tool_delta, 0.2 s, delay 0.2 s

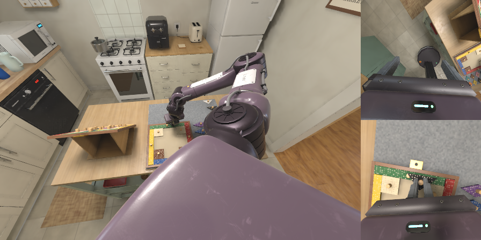R -47 639 475, -13 94 32, 93 0 37, 13. L -504 267 -15, 0 100 0, 54 0 84, 110. Base. Head -57 52. Camera 719, 0 79 61, 100 0 0

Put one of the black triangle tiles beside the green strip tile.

R474468514500500500495 L500500500500500500500 B500500500
